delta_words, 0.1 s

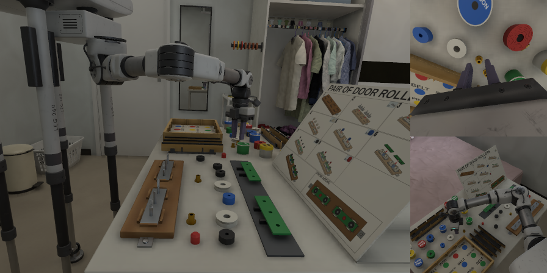R 144 236 950, 0 100 0, 69 0 -73, 28. Base. Camera 274, 1 25 97, 100 -4 0

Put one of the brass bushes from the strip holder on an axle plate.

R right 1 down 14 B500500500
